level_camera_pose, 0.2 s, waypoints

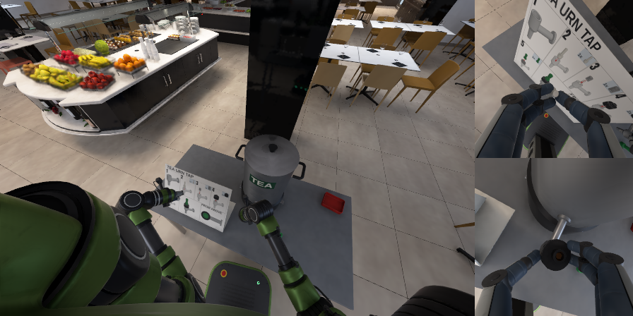R 78 821 296, 25 89 38, 94 -32 13, 37, tips 0 -27 145, 12 28 147, -12 26 146. L -298 712 334, 2 90 43, 94 -16 30, 0, tips 0 10 145, 12 -9 147, -12 -4 145. Base. Camera 991, 0 78 63, 100 0 0
R520705324525589538594468513037t500500500i500500500m500500500 L426678334502590543594484530000t500500500i500500500m500500500 B500500500

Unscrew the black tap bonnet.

R520705324497589545567468567022t500531486i500474491m500476491 L425678334t500496499i500508497
